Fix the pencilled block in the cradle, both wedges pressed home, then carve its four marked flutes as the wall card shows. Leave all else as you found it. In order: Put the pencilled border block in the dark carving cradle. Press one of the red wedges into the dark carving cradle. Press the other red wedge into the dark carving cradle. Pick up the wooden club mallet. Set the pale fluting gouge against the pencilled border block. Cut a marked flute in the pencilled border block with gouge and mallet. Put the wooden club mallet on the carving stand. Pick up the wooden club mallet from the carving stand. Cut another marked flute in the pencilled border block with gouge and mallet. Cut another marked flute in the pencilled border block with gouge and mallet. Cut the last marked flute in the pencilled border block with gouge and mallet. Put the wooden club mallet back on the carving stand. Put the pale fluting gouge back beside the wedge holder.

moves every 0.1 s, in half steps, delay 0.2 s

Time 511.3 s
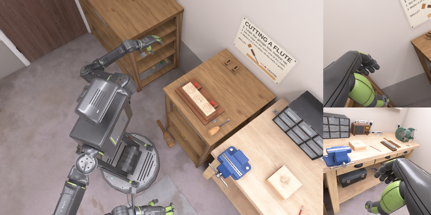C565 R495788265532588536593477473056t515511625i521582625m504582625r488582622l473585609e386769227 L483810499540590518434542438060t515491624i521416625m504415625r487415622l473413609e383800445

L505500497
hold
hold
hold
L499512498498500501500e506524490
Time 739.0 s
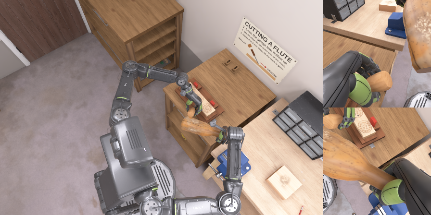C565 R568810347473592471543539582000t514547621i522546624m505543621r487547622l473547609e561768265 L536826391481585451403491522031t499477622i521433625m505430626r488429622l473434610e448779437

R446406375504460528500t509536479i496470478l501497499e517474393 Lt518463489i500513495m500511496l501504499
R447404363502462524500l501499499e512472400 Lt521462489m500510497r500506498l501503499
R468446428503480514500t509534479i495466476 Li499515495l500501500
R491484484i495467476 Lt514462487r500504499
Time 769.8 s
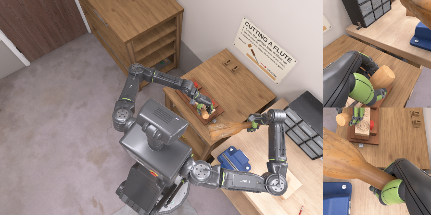C565 R609803356492590457484541590000t514547620i521545623m505543621r487547622l473547608e612768283 L555827391504592460400502495032t515477624i521429625m504431625r488434621l473433609e456783434

L499498498
hold
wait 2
R495530550505514497500
R493564601513530491500 L496498497
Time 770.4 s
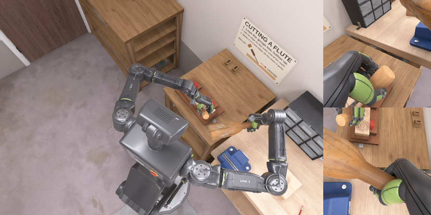C565 R609803357492590457484541590000t514547620i521545623m505543621r487547622l473547608e612768283 L555827390504592460400502495032t515477624i521429625m504431625r488435621l473433609e456783434

R487578623515540485500
R485556599512534489500e499516557
R498480479499492507500
R516406366488456525500t511537477i496471480 L499492485t509462486i500517495m501509497
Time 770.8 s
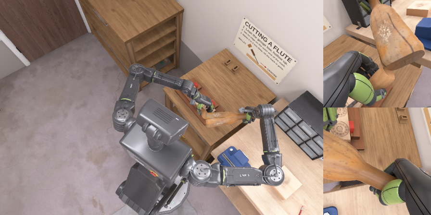C565 R608817376494593465505535593000t514547620i521544623m505543621r487547622l473548608e613772292 L555828391504592461400502495032t512478624i520430625m504431625r488434622l473433609e456783434

R517410368491462521500t511536477i496470479
R504456439498482513500i495469478
R500488491 Li500520494m500510496
Rt511535477
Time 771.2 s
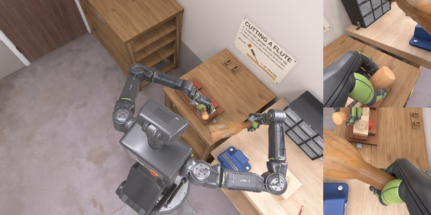C565 R610805357494591459481539590000t514547620i521545624m505543621r487547622l473547608e612768283 L555827389504592460400502495032t514478624i520430625m504431625r488435622l473433609e456783434

hold
hold
hold
hold
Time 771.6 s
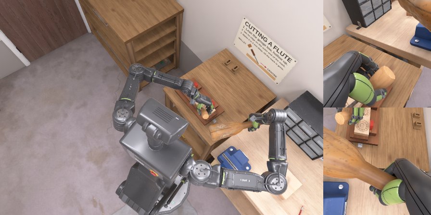C565 R611805358494591458481540590000t514547620i521545623m505543621r487547622l473547608e612768283 L555828391504591460400502495032t515478624i520430625m504431625r488435621l473433609e456783434

R495492496 L498496496
R495494496 L498496496
L496496497
hold
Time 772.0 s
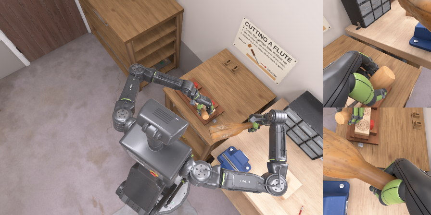C565 R611805357494591458481540590000t514547620i521545623m505543621r487547622l473547608e612768283 L555828390504592460400502495032t515478624i520430625m504431625r488435621l473433609e456783434

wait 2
L497494499
L497490499
L496494500
L496502500
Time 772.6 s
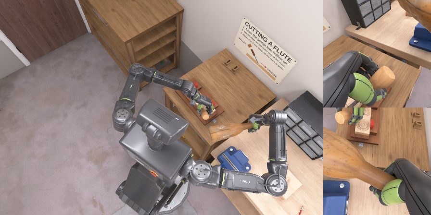C565 R611805356494591458481540590000t514547620i521545623m505543621r487547622l473547608e612768282 L555827390504592460400502495032t515478624i520430625m504431625r488435621l473433609e456783434

hold
hold
hold
hold
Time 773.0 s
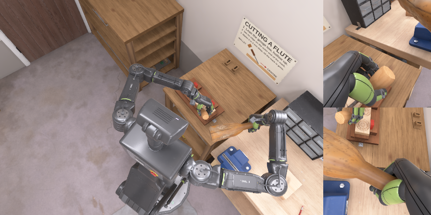C565 R611805357494591458481540590000t514547620i521545623m505543621r487547622l473547608e612768282 L555828390504592460400502495032t515478624i520430625m504431625r488435621l473433609e456783434

hold
L496498502
L497498504
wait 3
R490526549505518497500
R484558597512538489500 L496498497
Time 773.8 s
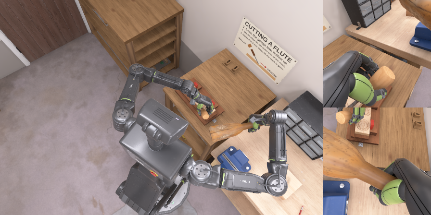C565 R611805357494591458481540590000t514547620i521545623m505543621r487547622l473547608e612768282 L555828390504592460400502495032t515478624i520430625m504431625r488435621l473433609e456783434

R480570620515546485500 L496500500
R482552598513536491500 L496500502
R498478479500492509500
R514410365488456525500i496471480 L500492484
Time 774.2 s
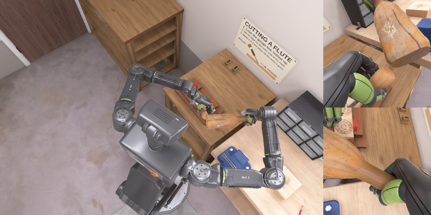C565 R609815373494594466504535594000t514547620i521544623m505543621r487547622l473547608e613772291 L555828391504592460400502495032t514478624i520430625m504431625r488435621l472433609e456783434

R517414368491462521500i496470479e497468427
R504456436498482513500i496469478
hold
R496494509
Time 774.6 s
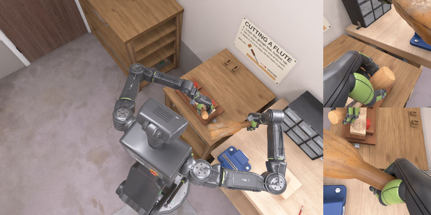C565 R610806357494591460483538591000t514547620i521545624m505543621r487547622l473547608e612769281 L555828390504592460400502495032t514478624i520430625m504432625r488435621l472433609e456783434

hold
Lt506462486i500519494m500509497r499504499
hold
hold
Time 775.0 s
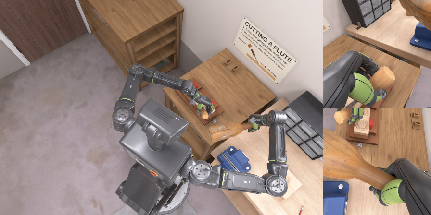C565 R611806357494591459482539590000t514547620i521544623m505543621r487547622l473547608e612768281 L555828391504591460400502495032t514478624i520430625m504432625r488435621l472433609e456783434

L495496496
L496496497
Lr500502499
hold
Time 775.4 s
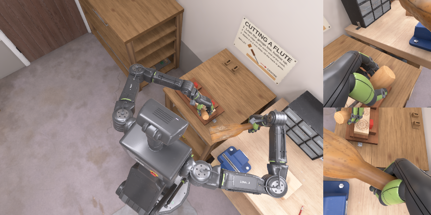C565 R611805356494591460482539590000t514547620i521544623m505543621r487547622l473547608e612768281 L555828390504592460400502495032t516477624i521429625m504431625r487436621l472433609e456783434

hold
Lt503463486r501503499
L498496496
L499492498
L500492500e507492501
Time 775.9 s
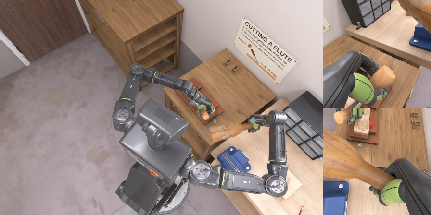C565 R611806356494591460482539590000t514547620i521544623m505543621r487547622l473547608e612768281 L555828390504592460400502495032t516477624i521429625m504431625r487436621l472433609e456783434

L498496501e503494501
L498502501e500502500
Le500502500
hold
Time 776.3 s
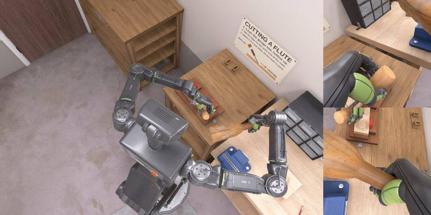C565 R611806356494591460482539590000t514547620i521544623m505543621r487547622l473547608e612768281 L555827390504592460400502495032t516477624i521429625m504431625r488435621l472433609e457782434

hold
L496498497
hold
L496494500t502463486r500504499
L495490503
L495496503
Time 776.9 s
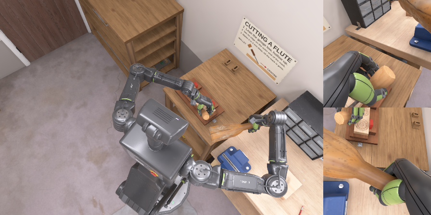C565 R611805356494591460482539590000t514547620i521544623m505543621r487547622l473547608e612768281 L556828390504592460400502495032t516477624i521429625m504431625r488435621l472433609e457782434

L496502500
hold
hold
L497498499
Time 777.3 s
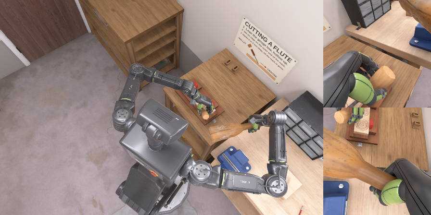C565 R611805356494591460482539590000t514547620i521544623m505543621r487547622l473547608e612768281 L555828390504591460400502495032t515477624i521429625m504431625r487435621l472433609e456782434

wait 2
L497498504
hold
L496498502
hold
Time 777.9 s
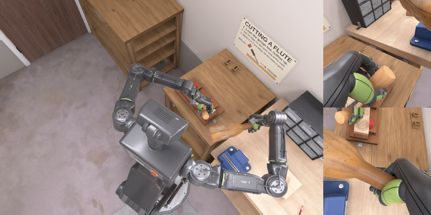C565 R611806356494591460482539590000t514547620i521544623m505543621r487547622l473547608e612768281 L555828391504592460400502495032t515477624i521429625m504431625r487435621l472433609e457782434

hold
L494494497
L493490495
L495494496
L496502497
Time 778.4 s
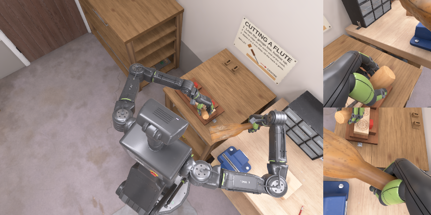C565 R611806356494591460482539590000t514547620i521544623m505543621r487547622l473547608e612768281 L555828390504592460400502495032t515477624i521429625m504431625r487435621l472433609e456782434

hold
hold
Lt502464486
hold
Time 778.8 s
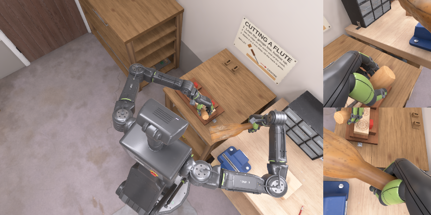C565 R611806356494591460482539590000t514547620i521544623m505543621r487547622l473547608e612768281 L555828390504592460400502495032t515477624i521429625m504431625r487435621l472433609e456783434

R495498507500502504500
R492526548506518499500
R485554590511536492500 L497500499
R482566614513546486500
R481552596512536489500
R498480476499492507500
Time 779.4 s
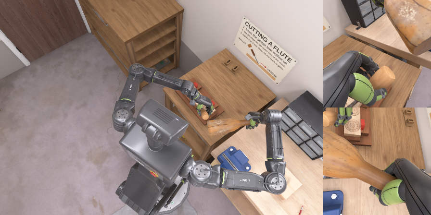C565 R610812366493593464496535593000t514547620i521544623m505543621r487547622l473547608e612770286 L555828390504592460400502495032t515477624i521429625m504431625r487435621l472433609e456783434

R516410364488456525500i496472480
R518412365491460521500i496470479 L499492485t509462486i500517494
R504456436498482513500t511535478i496469478
hold
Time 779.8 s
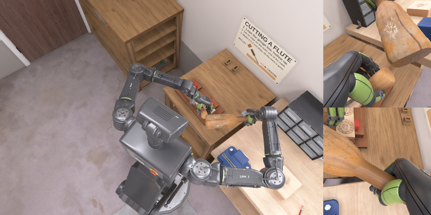C565 R610811364494592462491537592000t514547620i521545623m505543621r487547622l473548608e612770284 L555829391504591460400502495032t511478624i521431625m504431625r487434622l472433609e456783434

hold
R496494505498500505500
R496494497498500505500
R496492493
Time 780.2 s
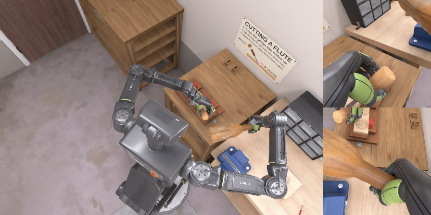C565 R611806356494592461483538591000t514548620i521545623m505543621r487547622l473547608e612769281 L555828390504592460400502495032t514478624i522430625m504431625r487435622l472433609e456783434

hold
L495496496
L495496496
hold
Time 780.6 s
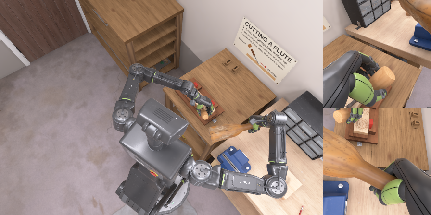C565 R611806356494592460483538591000t514548620i521545623m505543621r487547622l473547608e612769280 L555828390504592460400502495032t514478624i522430625m504431625r487435622l472433609e456783434

hold
hold
L496490500497500499500
L496484505494500501500
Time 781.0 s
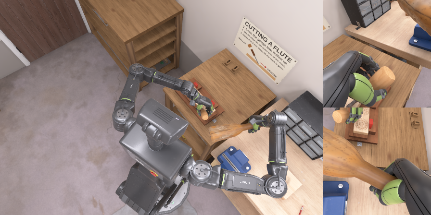C565 R611806356494592460483538591000t514548620i521545623m505543621r487547622l473547608e612769280 L555828389504592460400502495032t514478624i522430625m504431625r487435622l472433609e456783434

R496494500 L495486507494500501500
L495490507494500501500
L496500505
L497504499
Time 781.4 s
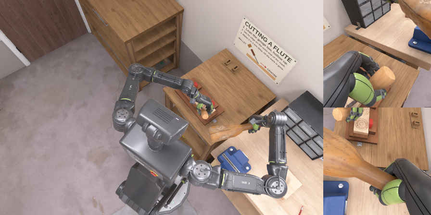C565 R611806356494592460483538591000t514548620i521545623m505543621r487547622l473547608e612769280 L554826390503590457400501495032t514478624i522430625m504431625r487435622l472433609e456782434

L496504497
Lt506463486i498520494
hold
hold
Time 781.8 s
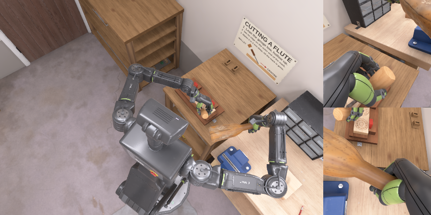C565 R611806356494592460483538591000t514548620i521545623m505543621r487547622l473547608e612769280 L554827391503589455400501495032t514478624i522430625m504431625r487435621l472433609e455783434

hold
hold
L496498502
L497498504
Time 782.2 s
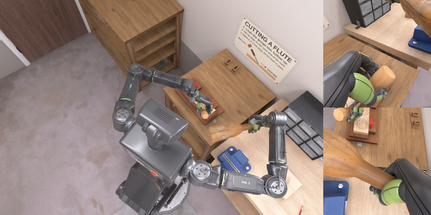C565 R611806356494592460483538591000t514548620i521545623m505543621r487547622l473547608e612769280 L554827391503589455400501495032t516477624i521429625m504431625r487436621l472433609e455783434

hold
Lt503464487r501502499
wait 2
L497494499501502497500t502464487r500504499
L496490497501504497500
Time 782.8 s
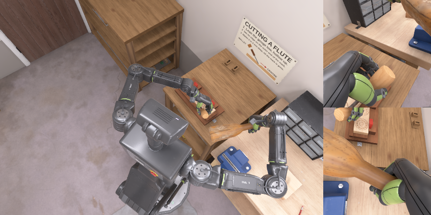C565 R611806356494592460483538591000t514548620i521545623m505543621r487547622l473547608e612769280 L554827391503589455400501495032t516477624i521429625m504431625r488436621l472433609e455783434

L496490497501506497500
L498494496502506495500
L498500496
L496506497501502497500
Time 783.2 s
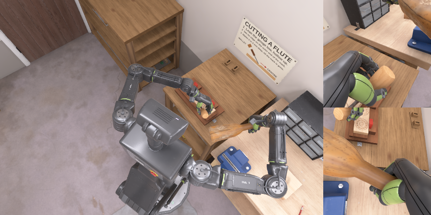C565 R611806356494592460483538591000t514548620i521545623m505543621r487547622l473547608e612769280 L554826391503590456400502498032t516477624i521429625m504431625r487436621l472433609e455783434

L495504498500502500500
L496500500
hold
hold
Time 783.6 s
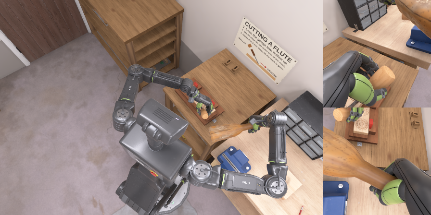C565 R611806356494592460483538591000t514548620i521545623m505543621r487547622l473547608e612769280 L554827390504590456400504500032t516477624i521429625m504431625r487436621l472433609e455784434

L496498497
hold
L495498498
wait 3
R485518544504522498500 L496498497t501464487
R475544588506542490500e506506554
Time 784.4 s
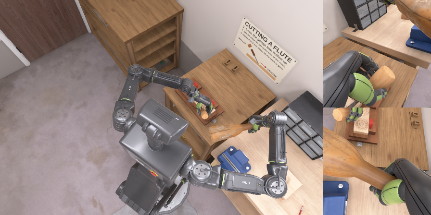C565 R611806356494592460483538591000t514548620i521545623m505543621r487547622l473547608e612769280 L554827390504590456400504500032t516477624i521429625m504431625r487436621l472433609e455784434

R473560614509548486500e505512572
R481546595510536490500e501518565 L496498502
R498478479499494510500
R515410367488458525500i496471480 Lt510462486i500517495r501507498
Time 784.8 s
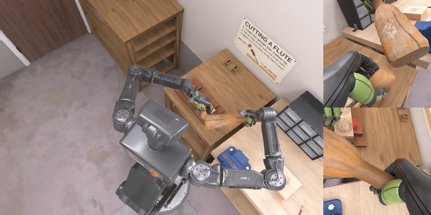C565 R608815371493593465507535593000t514548620i521544623m505543621r487547622l473547608e613770290 L554828391503590456400504500032t513478624i521430625m504431625r487435621l472433609e454785434

R515412367491462521500i496470479
R502456436499480514500i496469478
Li500519494r501504498
hold
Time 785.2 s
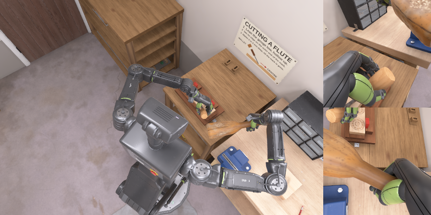C565 R609806356493591459487540591000t514548620i521545624m505543621r487547622l473547608e612768280 L554827390504590456400504500032t513478624i521430625m504431625r487435622l472433609e455784434

hold
hold
hold
hold
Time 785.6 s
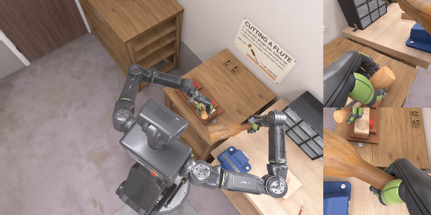C565 R610805356492591459484540590000t514548620i521545623m505543621r487547622l473547608e612768280 L554828391504589456400504500032t515478624i522430625m504431625r488435621l472433609e454785433

L497496495
L498496496
hold
hold
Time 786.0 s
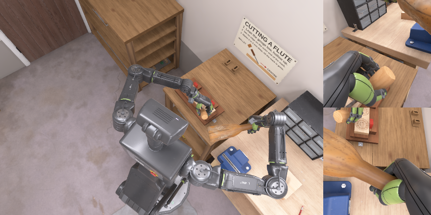C565 R610805355492591459485540591000t514548620i521545623m505543621r487547622l473547608e612768280 L554827390504590456400504500032t515478624i522430625m504431625r488435621l472433609e455784434

L496496497
hold
hold
L492494498
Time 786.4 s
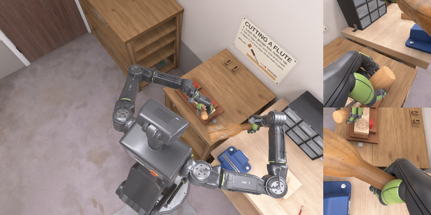C565 R610805355492591459485540590000t514548620i521545623m505543621r487547622l473547608e612768280 L554827390504590456400504500032t515478624i522430625m504431625r488435621l472433609e455784433

L488492499
L489496501
L491502500
hold
